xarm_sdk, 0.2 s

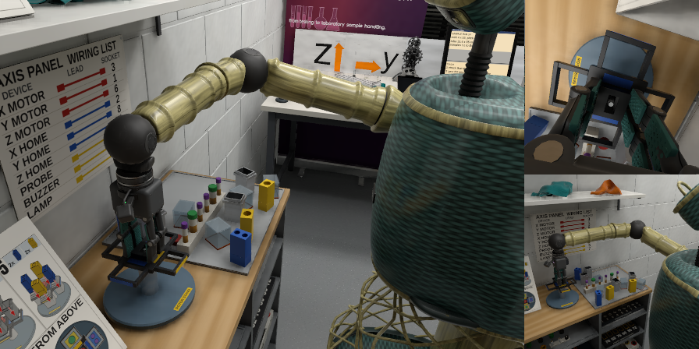R 644 336 136, 0 0 -100, 100 -6 0, 40. Camera 276 907 653, 20 -86 -48, -97 -24 3
arm.set_servo_cartesian([643.7, 336.4, 135.9, 179.7, -0.1, 86.6])
arm.set_gripper_position(302)

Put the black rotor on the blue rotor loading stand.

arm.set_servo_cartesian([643.9, 336.4, 134.0, 179.6, -0.1, 86.5])
arm.set_gripper_position(239)
